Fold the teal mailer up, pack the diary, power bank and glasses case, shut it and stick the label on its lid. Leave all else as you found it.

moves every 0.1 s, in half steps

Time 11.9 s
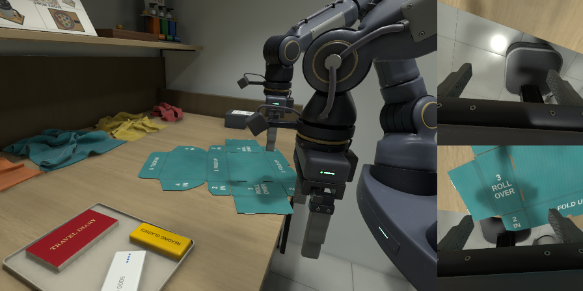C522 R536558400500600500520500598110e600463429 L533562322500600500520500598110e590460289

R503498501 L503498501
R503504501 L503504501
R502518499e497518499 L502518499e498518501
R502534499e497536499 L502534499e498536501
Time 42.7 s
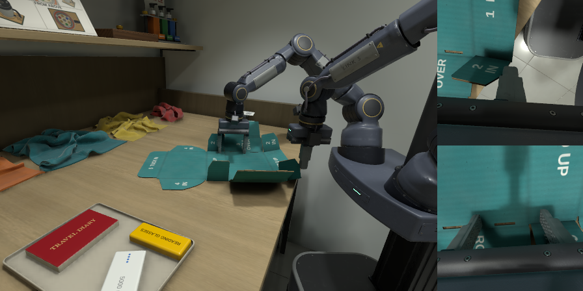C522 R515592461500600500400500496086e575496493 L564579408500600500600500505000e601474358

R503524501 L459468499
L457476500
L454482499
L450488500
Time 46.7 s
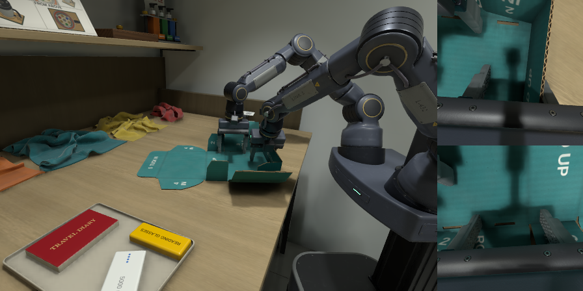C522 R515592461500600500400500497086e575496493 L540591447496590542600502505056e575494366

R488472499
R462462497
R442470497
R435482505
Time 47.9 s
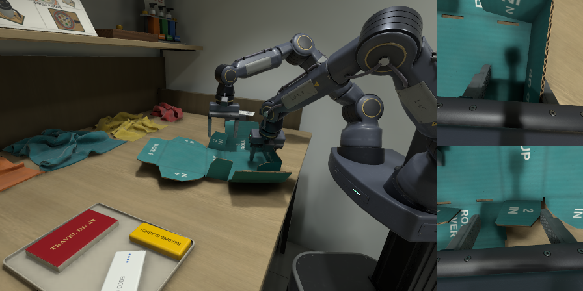C522 R505578466499600500400499495087e576495493 L540591447496591542600502505056e575494366

R547474500
R554486499
R556492499
R557502501
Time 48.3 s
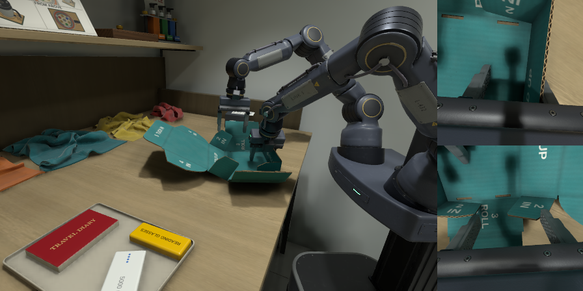C522 R514572466497600500400497495087e584488496 L540591447496591542600502505056e575494366

R560508502
R557516501
R550524500
R541532501
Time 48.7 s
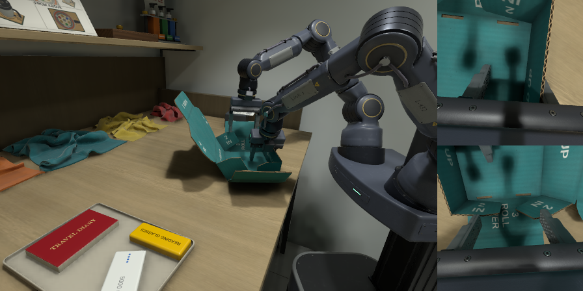C522 R525572466497600500400497495085e591483498 L540591447496591542600502505056e575494366

R531536499
R518532500
R509528500
hold
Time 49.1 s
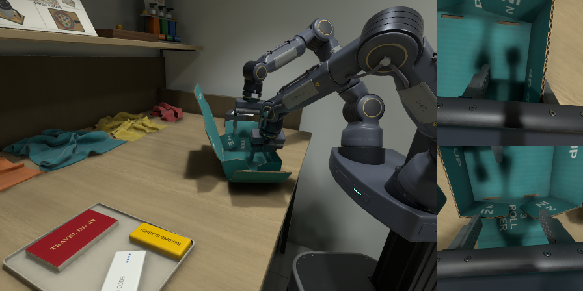C522 R529574466496600500400496495084e593481499 L540591447496591542600502505057e575494366

hold
R495502498500502491516
R483484498500504491500
R461472498
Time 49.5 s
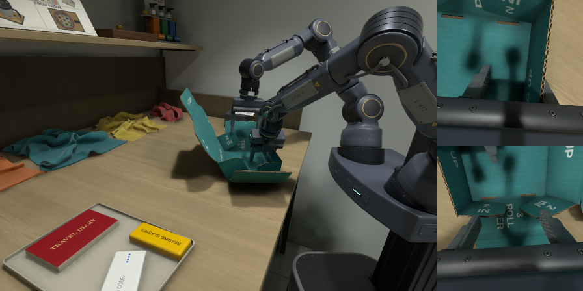C522 R526571466498600500400498497086e592482498 L540591447496591542600502505056e575494366

R440472498
R427490498
R424510498
R436530498
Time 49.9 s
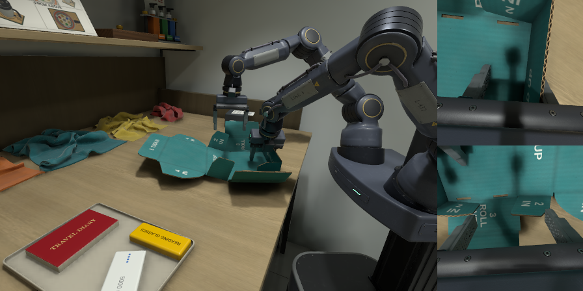C522 R510571466500600500400500497100e581489494 L540591447496591542600502505056e575494366

R447546499
R470552498
R491546500
R512518501
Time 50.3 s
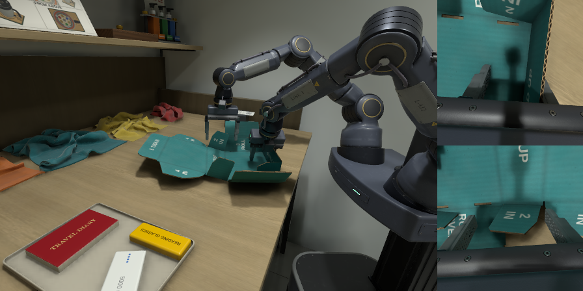C522 R505581466500600500400500497100e574497492 L540591447496591542600502505056e575494366

R525488500
R536472499
R540472499
R547476500
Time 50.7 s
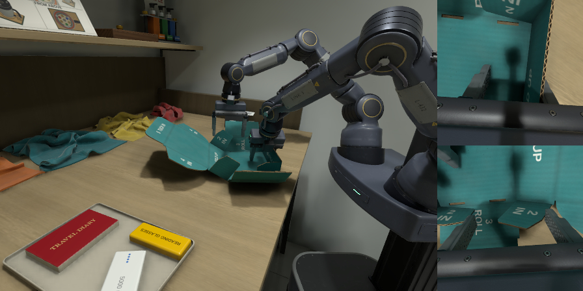C522 R512575465499600500400499497101e579491494 L540591447496591542600502505056e575494366

R552482500
R555492500
R553500501
R551506502
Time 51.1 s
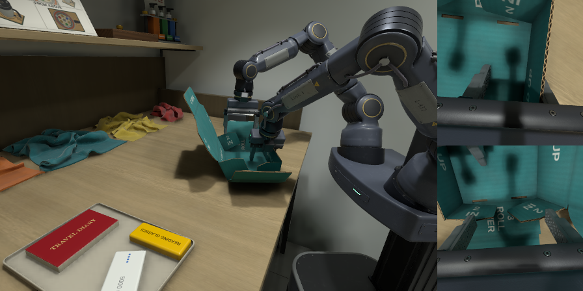C522 R523574465499600500400499497101e588485497 L540591447496591542600502505056e575494366

R544512502
R537518501
R528520501
R515514499
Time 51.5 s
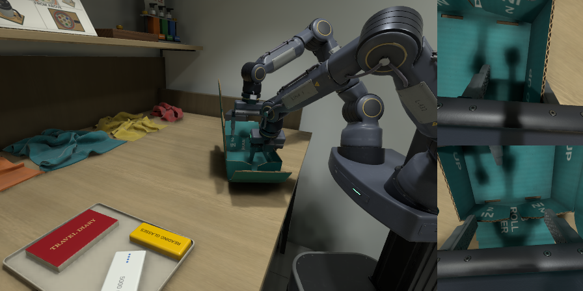C522 R529575465498600500400498497098e592482498 L540591447496591542600502505057e575494366

hold
R509516500
hold
R507516501499500498474
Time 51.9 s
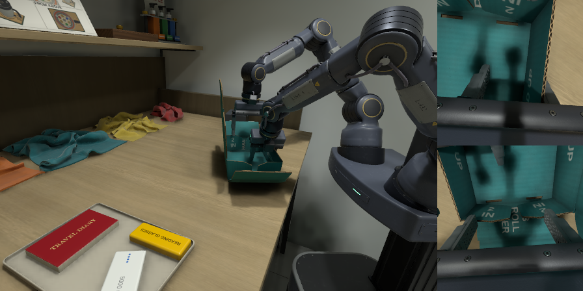C522 R529575465499600500400499497098e592482498 L540591447496591542600502505058e575494366

R501516502
R494516501
R492516502
L504514498
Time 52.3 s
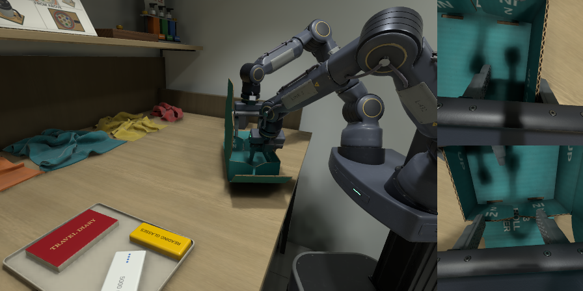C522 R529576465501600500400501497074e591483498 L540591447496591542600502505056e575494366

R492512502 L511488494500502496500
Re494506506 L515456485497504495500
L507418467494504497500
L496400446487500498500
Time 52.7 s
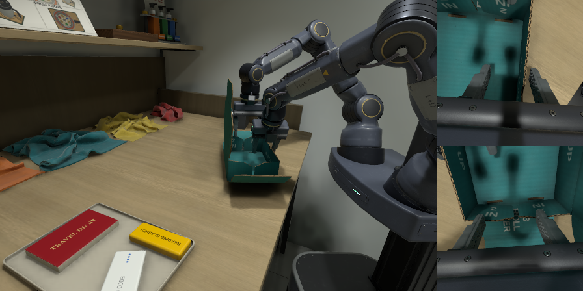C522 R529576465501600500400501497074e590483499 L541579441499592539600500503056e580490362

L487406430484486495500
L484424423483470493500
L486450426482458492500
L488470431481452490500
